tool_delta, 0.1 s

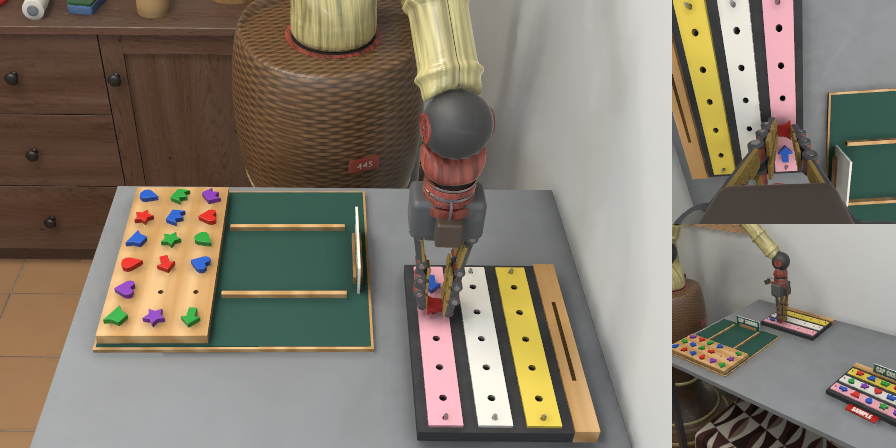R 141 815 830, -1 100 0, -100 -1 1, 21. Base. Camera 871, 0 64 77, 100 -1 0

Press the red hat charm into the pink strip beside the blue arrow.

R500500504500500500492 B500500500
